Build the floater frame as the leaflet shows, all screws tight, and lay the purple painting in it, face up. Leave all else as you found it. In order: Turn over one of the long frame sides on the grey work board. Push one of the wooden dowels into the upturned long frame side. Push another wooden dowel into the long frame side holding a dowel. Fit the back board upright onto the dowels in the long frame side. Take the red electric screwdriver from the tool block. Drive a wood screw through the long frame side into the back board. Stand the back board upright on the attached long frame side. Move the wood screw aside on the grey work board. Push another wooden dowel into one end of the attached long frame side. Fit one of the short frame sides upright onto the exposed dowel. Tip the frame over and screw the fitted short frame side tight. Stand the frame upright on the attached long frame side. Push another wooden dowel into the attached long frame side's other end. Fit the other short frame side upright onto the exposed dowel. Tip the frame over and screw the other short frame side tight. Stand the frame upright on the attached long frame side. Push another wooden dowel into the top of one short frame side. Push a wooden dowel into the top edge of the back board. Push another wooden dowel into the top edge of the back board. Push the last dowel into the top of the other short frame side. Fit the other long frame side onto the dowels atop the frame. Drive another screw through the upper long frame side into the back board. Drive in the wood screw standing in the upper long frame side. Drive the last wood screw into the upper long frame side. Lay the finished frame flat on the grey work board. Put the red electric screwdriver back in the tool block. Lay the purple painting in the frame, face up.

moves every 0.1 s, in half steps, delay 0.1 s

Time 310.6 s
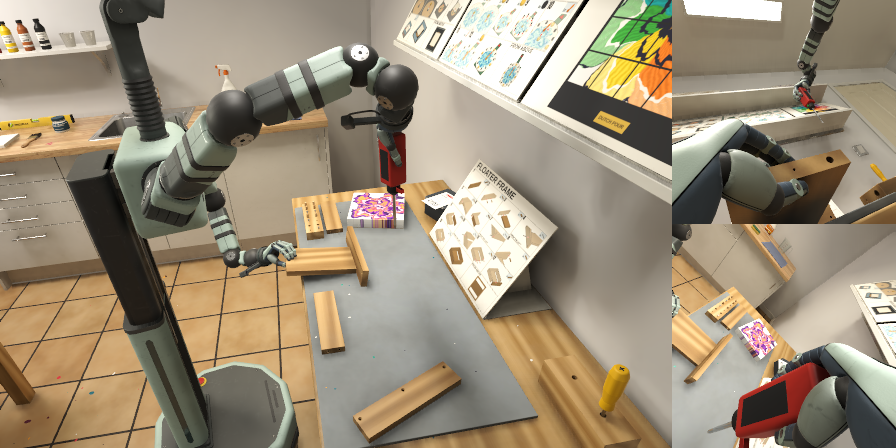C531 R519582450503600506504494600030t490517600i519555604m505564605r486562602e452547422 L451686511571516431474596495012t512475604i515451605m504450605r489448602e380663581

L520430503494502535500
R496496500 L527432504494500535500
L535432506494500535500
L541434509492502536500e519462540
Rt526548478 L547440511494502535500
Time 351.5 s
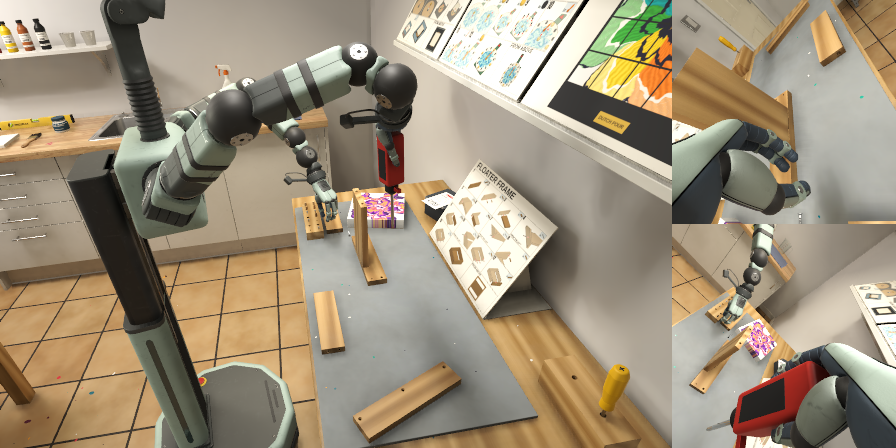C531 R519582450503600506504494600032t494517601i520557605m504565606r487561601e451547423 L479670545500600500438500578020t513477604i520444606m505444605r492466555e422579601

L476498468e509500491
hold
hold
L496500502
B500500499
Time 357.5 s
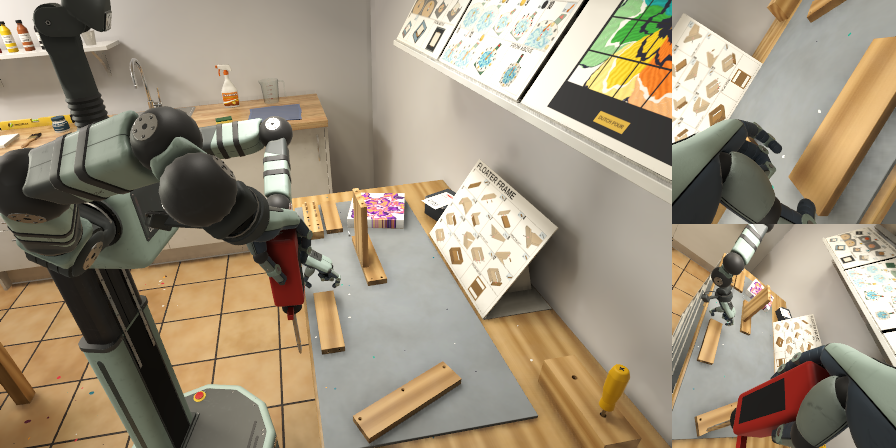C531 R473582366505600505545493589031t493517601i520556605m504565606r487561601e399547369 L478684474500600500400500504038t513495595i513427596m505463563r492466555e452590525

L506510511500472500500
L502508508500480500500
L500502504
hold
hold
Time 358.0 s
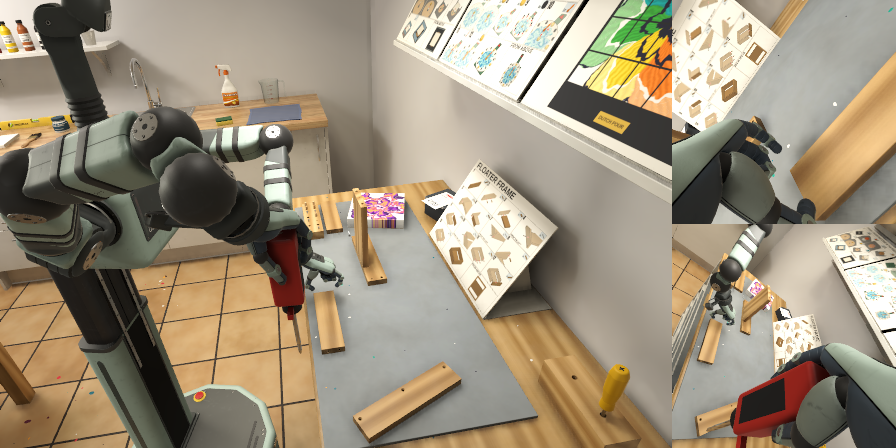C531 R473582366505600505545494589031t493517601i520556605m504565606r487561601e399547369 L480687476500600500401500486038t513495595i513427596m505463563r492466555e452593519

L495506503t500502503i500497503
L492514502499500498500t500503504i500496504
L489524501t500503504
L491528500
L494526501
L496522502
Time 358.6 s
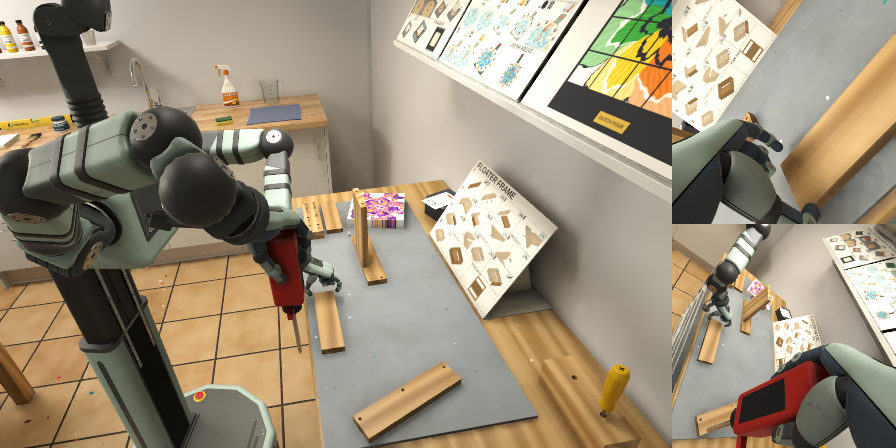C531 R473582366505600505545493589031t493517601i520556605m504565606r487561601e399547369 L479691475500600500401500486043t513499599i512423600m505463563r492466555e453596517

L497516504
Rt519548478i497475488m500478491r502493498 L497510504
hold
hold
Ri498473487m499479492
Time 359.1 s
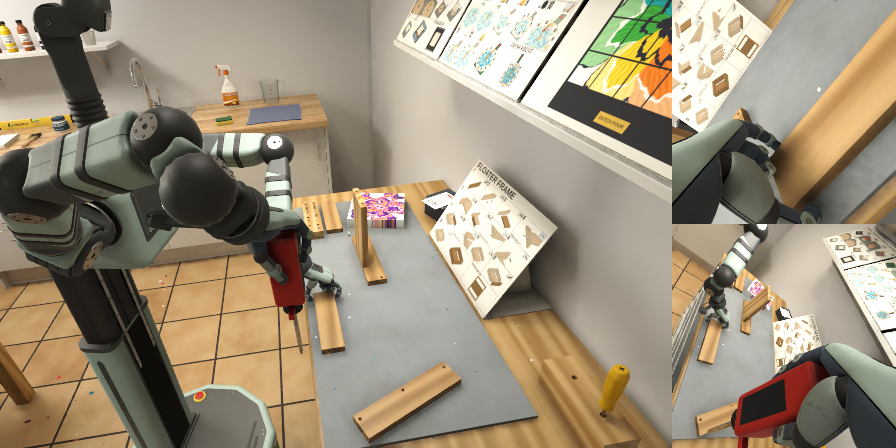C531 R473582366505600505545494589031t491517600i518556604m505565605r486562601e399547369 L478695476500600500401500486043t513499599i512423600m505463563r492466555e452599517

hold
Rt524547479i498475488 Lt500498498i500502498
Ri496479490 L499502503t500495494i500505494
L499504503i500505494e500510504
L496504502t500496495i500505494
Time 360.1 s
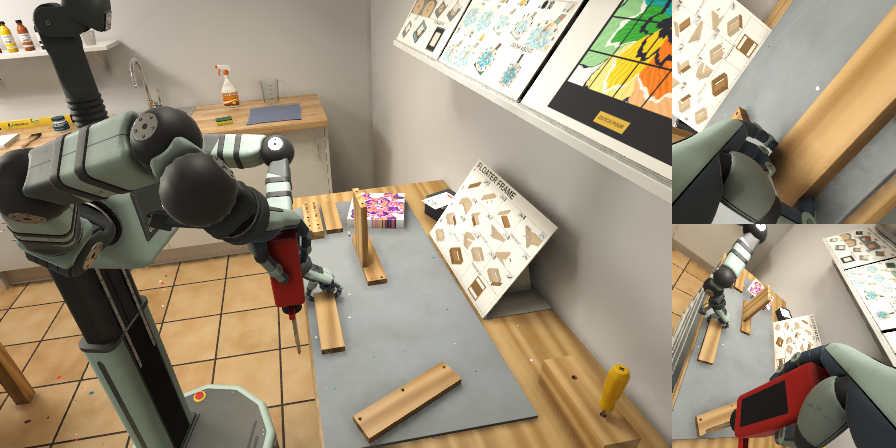C531 R473582366505600505545493589030t490518600i520555604m506564605r487562601e399547369 L479696476500600500401500486036t513494596i513428596m505463561r492466554e452600517

Rt524548478i498475488 Lm500500497r500500498
Lr500500498
L498496501m500500497r500500498
L498480501
L498458501m500500498r500500498
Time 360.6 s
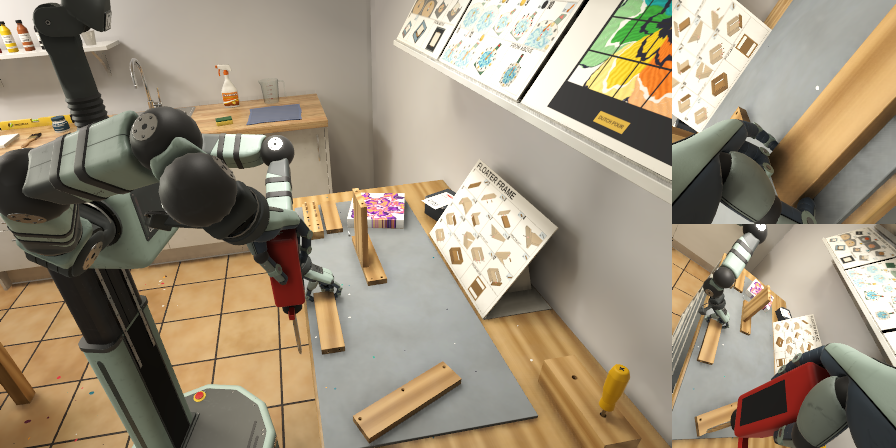C531 R473582366505600505545493589031t491517600i519556604m506564605r487562601e399547369 L479696476500600500401500486035t513494596i513428596m505463557r492466551e452600517

L500436500m500500498
L499426498
L496422497m500499498r500499498
L497420499e492432498
L499420498e487424493
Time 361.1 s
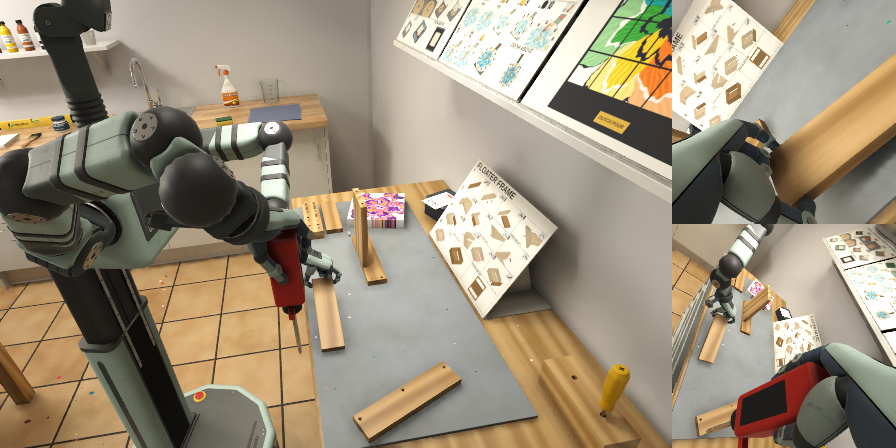C531 R473582366505600505545493589031t491517600i519556604m506564605r487562601e399547369 L479681475500600500401500486036t513494596i513428596m505463554r492466548e452589519

L499420498e483422493
Rt525548478 L498422496r500499499e481432499
L499424494e478432496
L500428484e474436485
L504436473e477450478
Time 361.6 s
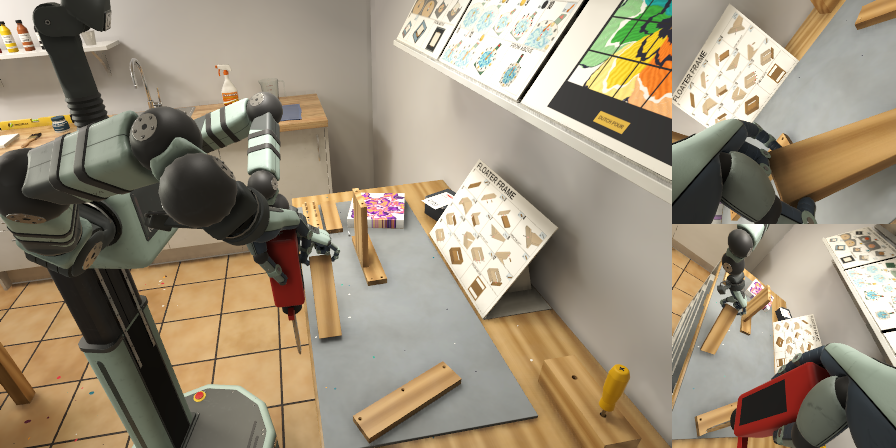C531 R473582366505600505545493589031t492517600i519556604m506564605r487561601e399547368 L479661473500600500401500486036t513494596i513428596m505462553r492464547e448570517

L504456461
L505476454
L506486452
L506490452
L505492454
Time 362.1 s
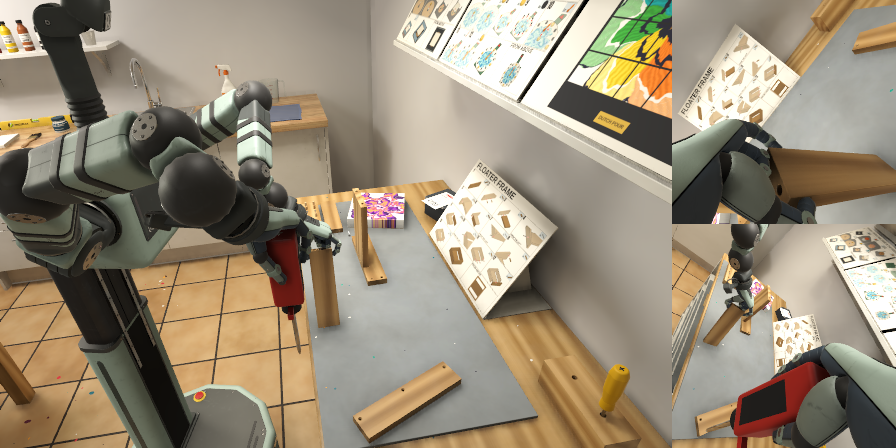C531 R473582366505600505545493589031t492517600i519556604m506564605r487561601e400547369 L480651463500600500401500486036t513494596i513428596m505462553r492464546e444563509

L503496455
L504498461
L503500471
L500502487
hold
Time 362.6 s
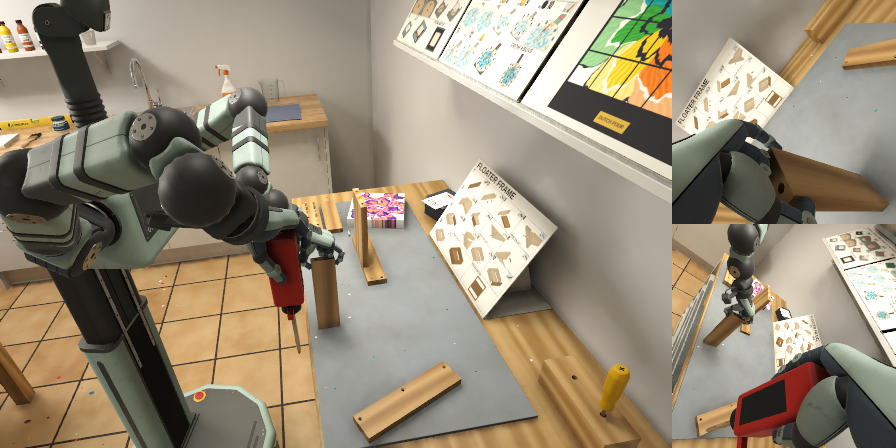C531 R472582366505600505545493589031t492517600i519556604m506564605r487561601e400547369 L482649451501600500401501486036t513494596i512428596m505462553r492464546e442564499

L497502504
hold
L497502504498502501500
L496502502498510501500
L497502504498520501500
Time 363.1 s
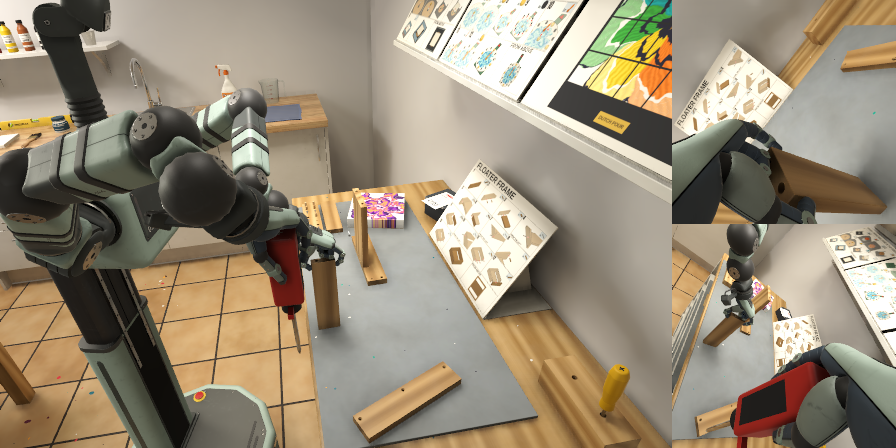C531 R472582366505600505545494589031t492517600i519556604m506564605r487561601e400547369 L482649451501600500401501487036t513494596i512428596m505462553r492464546e442564498

L497502504498530501500
L497502506498536501500
L497502506500538500500e511504546
Rt525549477 L497502504501538502500
L496502502499538503500
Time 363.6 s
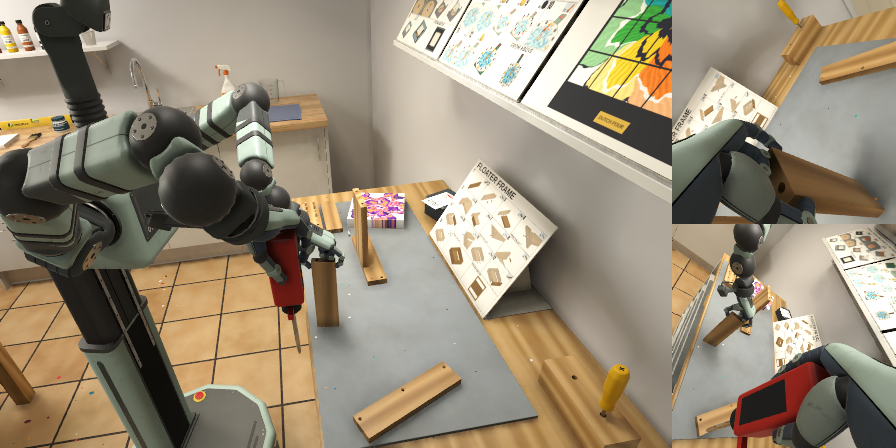C531 R472582366505600505545493589031t492517600i519556604m506564605r487561601e400547369 L482649451501600500401501512036t513494596i512428596m505462553r492464546e443563507

L497502504498538501500
L496502505498540501500
L497502504498540501500
L497502504498538501500
L496502505498538501500
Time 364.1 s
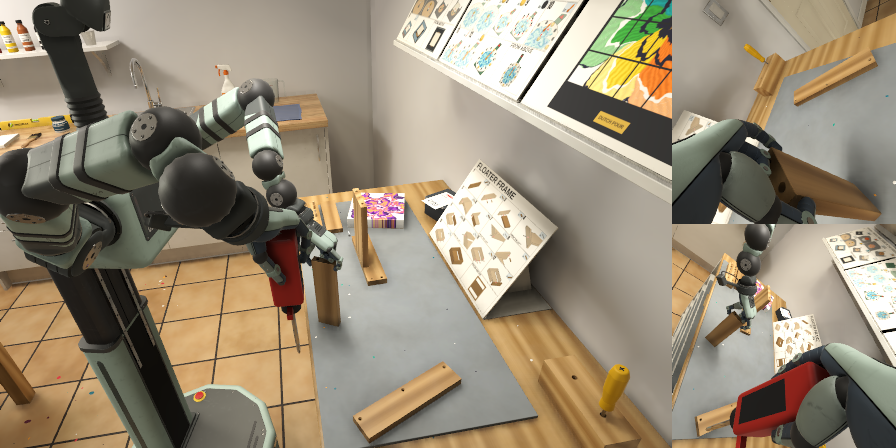C531 R472582366505600505545493589031t493517601i519556605m506564605r487561601e400547368 L482649450501600500411501545036t513494596i512428596m505462553r492464546e445563518

L496502505499540503500
L497502504499540503500
L497502504500538500500
L496502505500538500500
L495502503498538501500
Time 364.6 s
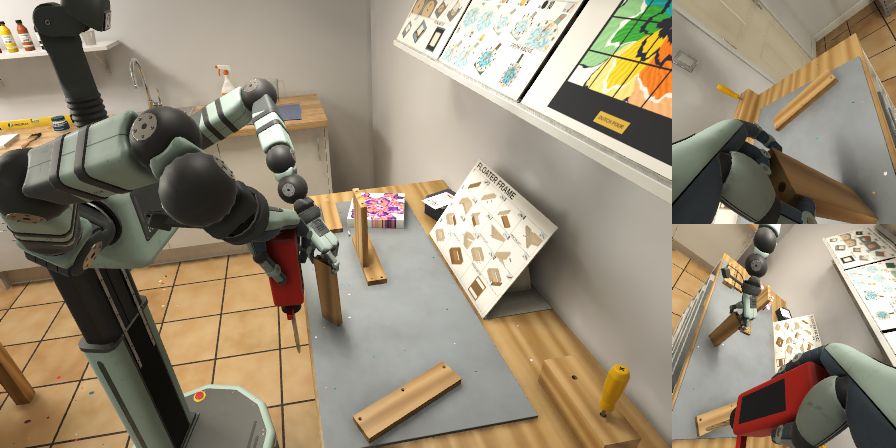C531 R472582366505600505545493589031t493517601i519556605m506564605r487561601e400547368 L482649450500600500431500572036t513494596i512428596m505462553r492464546e445565526

L497500504498538501500
L497500504498538501500t499491499e507518512
L497500504498538501500
L496500502498538501500
L496500502500538500500
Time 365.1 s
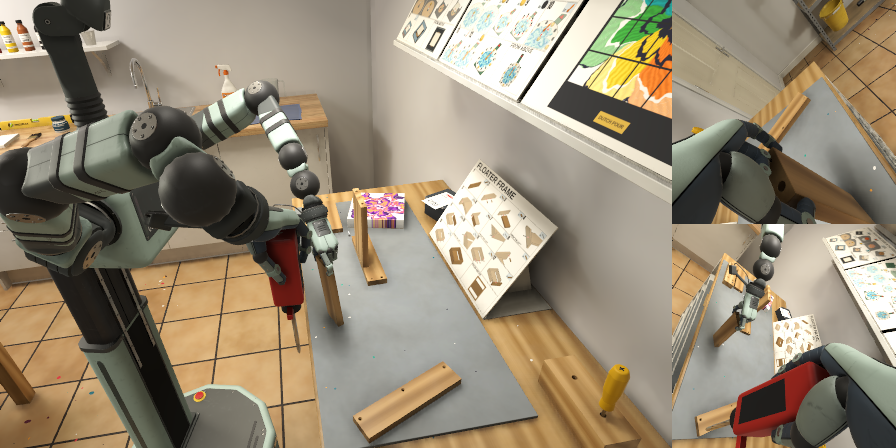C531 R473582366505600505545493589031t493517601i519556605m506564605r487561601e399547368 L482649450500600500460500592036t512494596i513428596m505462553r492464546e446568530

L498500501500538500500
L498500501498538501500
L498500501498538501500
L496498502498538501500
L497498504498538501500
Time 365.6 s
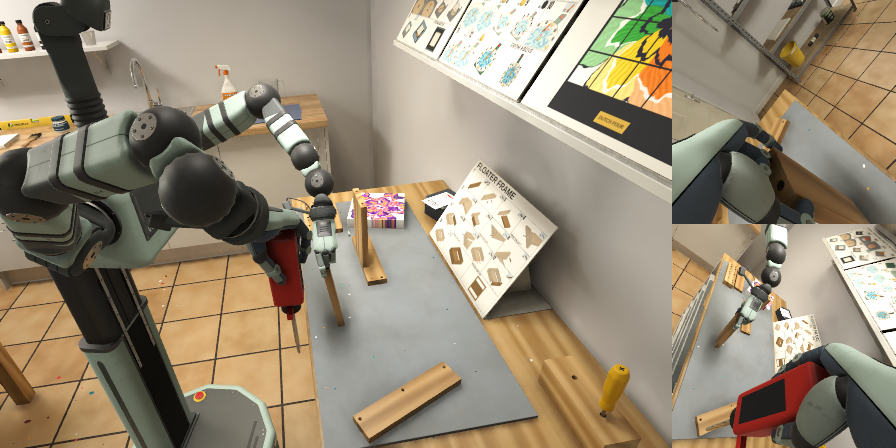C531 R472582366505600505545493589031t493517601i519556605m506564605r487561601e399547368 L482649450500600500493500600036t512494595i513428596m505462553r492464546e447569528

L499498503497538499500
L496498502500536500500
L496498502500536500500t502491500i501508499
L496498502500530500500
L496498502500522500500
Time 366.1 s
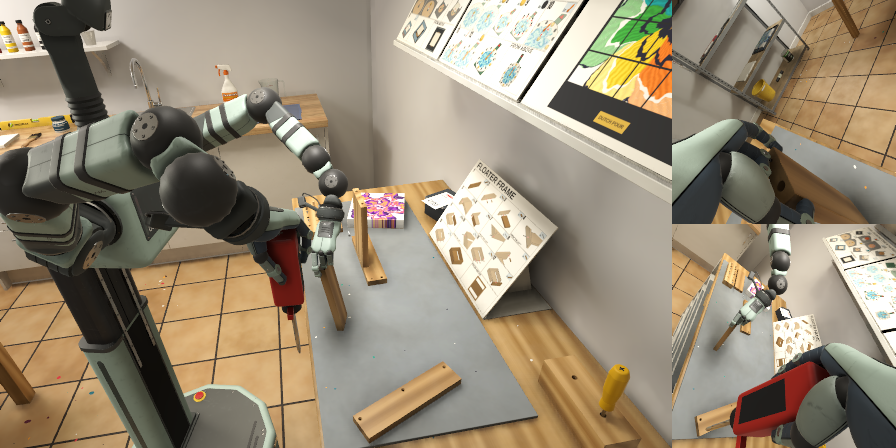C531 R473582366505600505545494589031t493517601i519556605m506564605r487561601e399547368 L482649450500600500527500596036t512494596i513428596m505462553r492464546e448570522

L496498502500512500500
hold
hold
L497498504498500501500
hold
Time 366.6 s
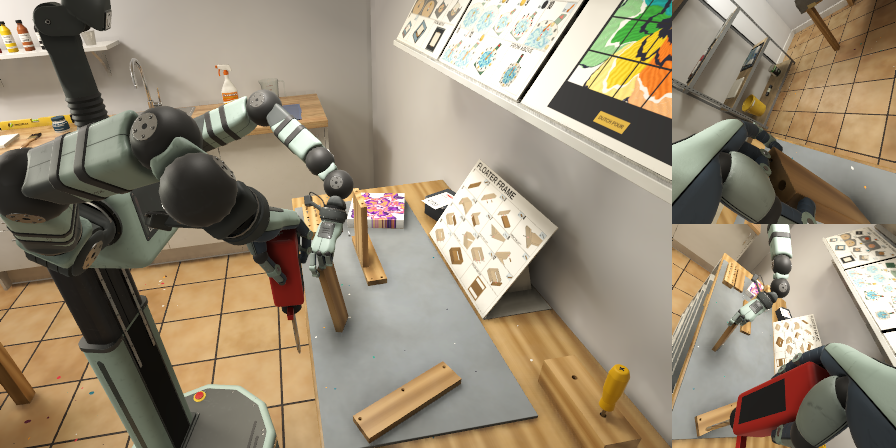C531 R473582366505600505545493589031t493517601i519556605m506564605r487561601e399547368 L482649450500600500537500593036t513494596i513428596m505462553r492464546e448571519

hold
L499498503
L504498503
L506498503
L509498504
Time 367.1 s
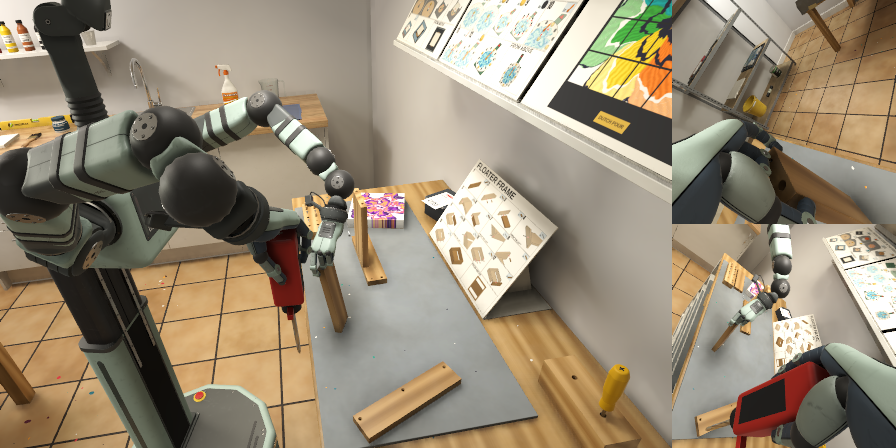C531 R473582366505600505545493589031t493517601i519556605m506564605r487561601e399547368 L482649450499600500537500593036t513494596i513428596m505462553r492464546e448571519

L509498504
L510498506
L510500506
L509500504499500498500
L507498505
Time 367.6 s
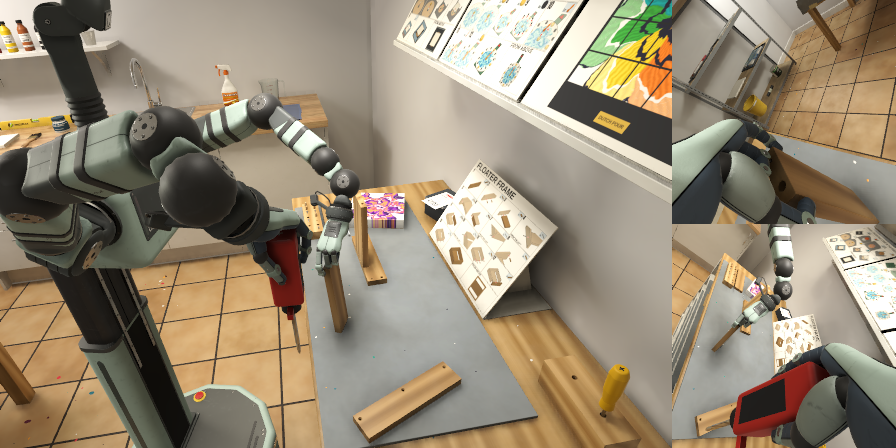C531 R473582366505600505545493589031t493517601i519556605m506564605r487561601e399547368 L486649450499600500537501593036t513494596i513428596m505462553r492464546e449573518

L507500505
L506502503
L504504503498500501500
L497498504500500500500
hold
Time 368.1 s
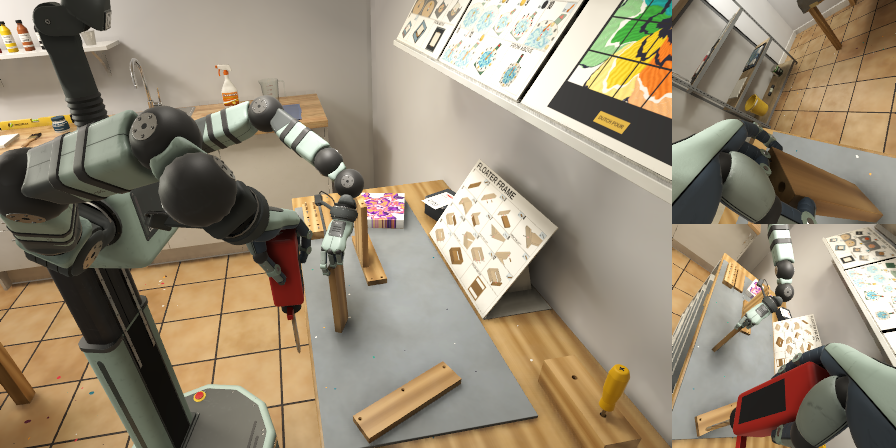C531 R472582366505600505545493589031t493517601i519556605m506564605r487561601e399547368 L488649450499600498537502593036t513494596i513428596m505462553r492464546e449574517

Rt523549477
L496498502
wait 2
L499498503t501494499i500506499
Lt500499500i500501500
Lt500500501i500500501
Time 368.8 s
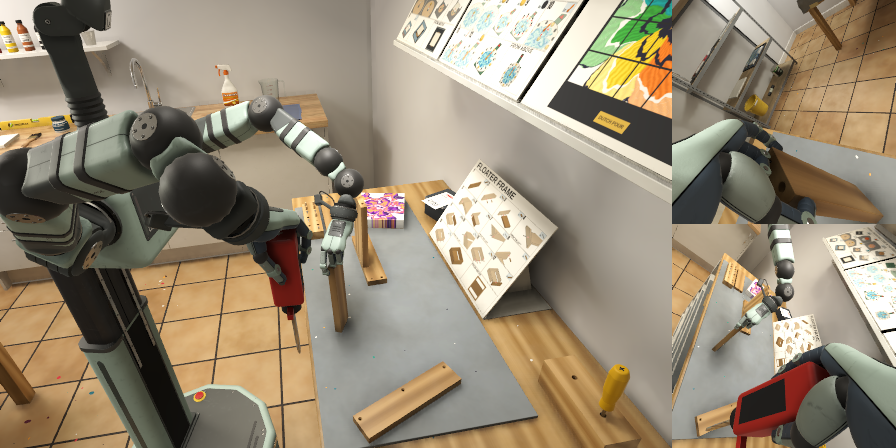C531 R473582366505600505545493589031t493517601i519556604m506564605r487561601e399547368 L488649450500600499537501593036t513494596i513428596m505462553r492464546e449574517

Lt499501502i500499502
Lt500501502
Lt500501502i500499502
Lt500502503i501498503
Li500498503
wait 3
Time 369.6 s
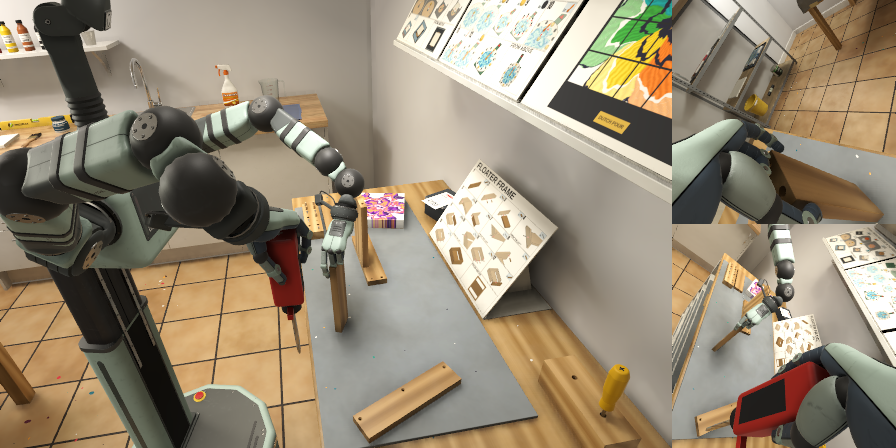C531 R473582366505600505545493589031t493517601i519556604m506564605r487561601e399547368 L488649450500600499537501593043t513498601i513424601m505462553r492464546e449574517

L497496504
L497494504
L496494502
L496494502
hold
hold
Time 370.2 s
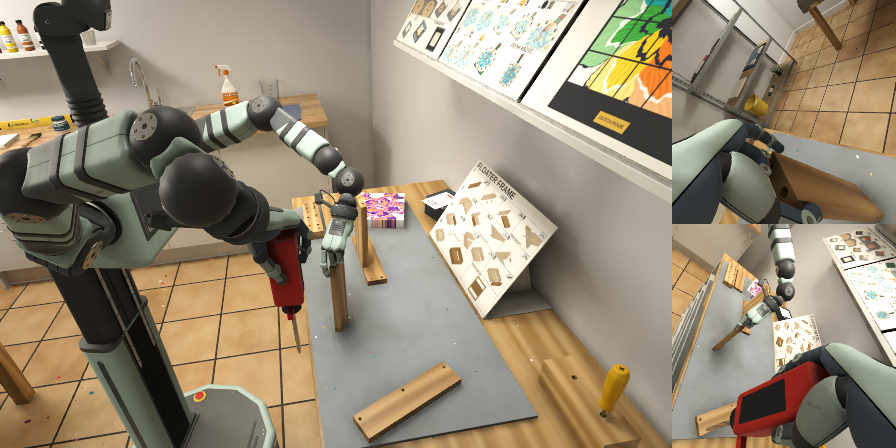C531 R473582366505600505545493589031t493517601i519556604m506564605r487561601e399547368 L488648450500600499537501593043t513498600i513424601m505462553r492464546e449573517

hold
L497478504
L497456504
L496444502
L495448503
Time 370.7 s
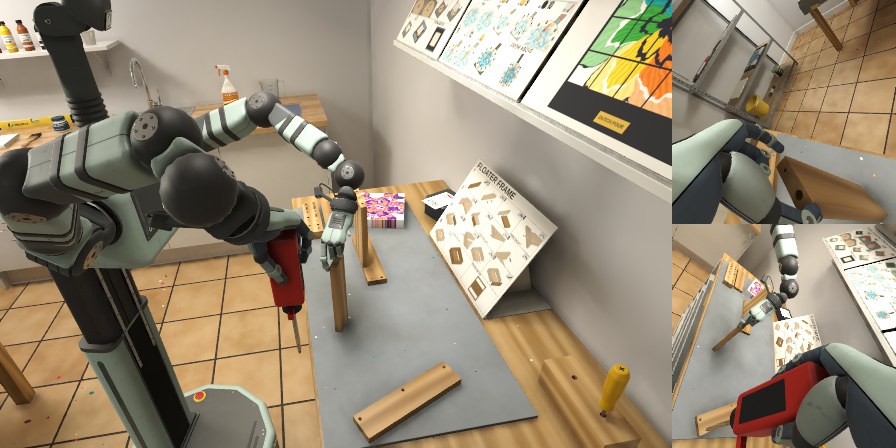C531 R473582366505600505545494589031t493517601i519556604m506564605r487561601e399547368 L488642450500600499537501593043t513498600i513424601m505462553r492464546e448571517

L497468504i500499500m500501504r500501504
L497488504m500502506r500503505
Lm500501506r500502506
Li500499500m500500505r500501505
L497498504m500500504r500500504
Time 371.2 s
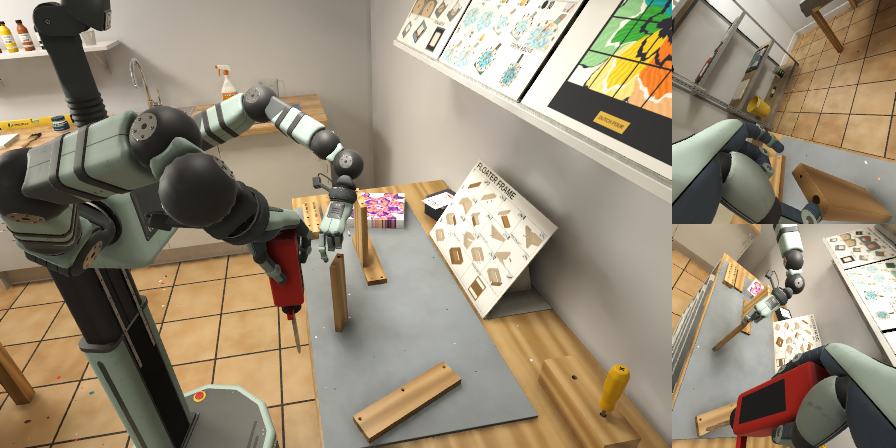C531 R473582366505600505545493589031t493517601i519556604m506564605r487561601e399547368 L488637450500600499537501593042t513498600i513424601m505464559r492467552e447568518

Lt500501500m500500503
Li500499500
Lt500503501i501496502m499499510r500501505
Lt500507503i503493504m498489529r499499521
Lt502510503i504491503m498463540r498478542
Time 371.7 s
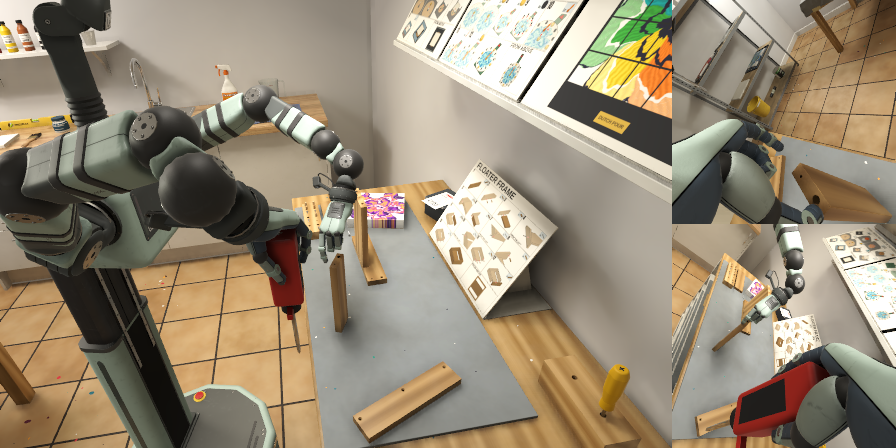C531 R472582366505600505545493589031t493517601i519556604m506564605r487561601e399547368 L488637450500600499537501593046t513500601i513420602m505464567r492467558e447567518

Li504493501m499451532r498448542
Lt499505500m500462515r499448526
Li501498500m500478502r500466506
Lm500490500r500484498
hold
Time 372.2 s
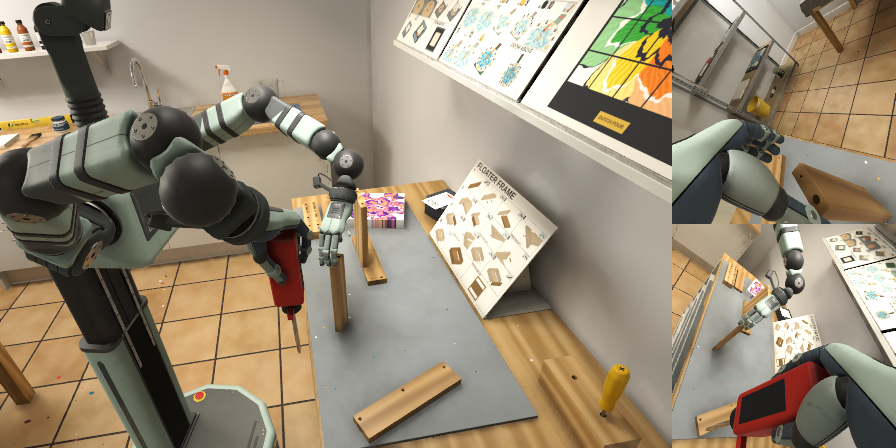C531 R473582366505600505545493589031t493517601i519556604m506564605r487561601e399547368 L488637450500600499537501593081t513510603i517411604m503415605r490416603e447567518

L497498504500496500500t500497501i500508501m500506500r500502499
L497500504500486500500t500494501i500511501m500511499r500508500
L496500502500476500500t500490501i500511501m500511500r500511500
L496500502499468498500t500489501i500509500m500509500r500511500
L498500501499466498500t500489500i500510500m500509500r500511500
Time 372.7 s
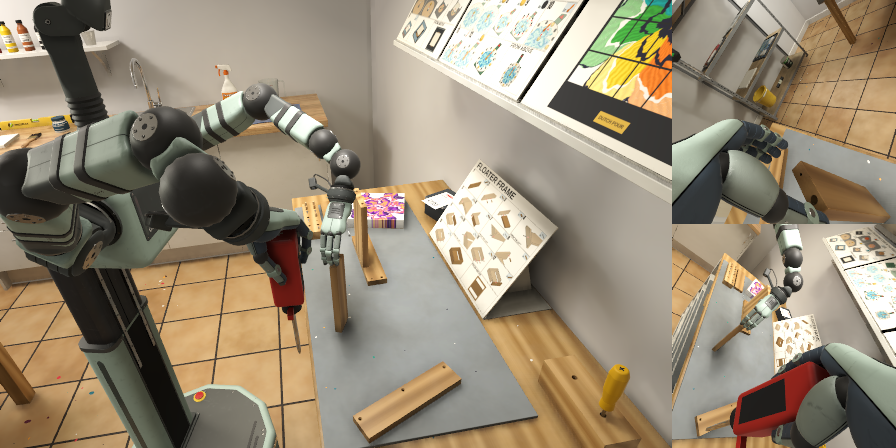C531 R473582366505600505545493589031t493517601i519556604m506564605r487561601e399547368 L488637450499600499526501597068t513503605i517422605m503422605r490421602e446567520

L499500503500464500500t500489500i500509500m500505500r500506500
L498498501500464500500t500491500i500504500m500505500r500505500
L499500503500462500500t500496500i500503500m500504500r500504500
L499500503500462500500t500501500i500501500m500501500
L497500504500464500500t500497500i500504500m500501500e499502514
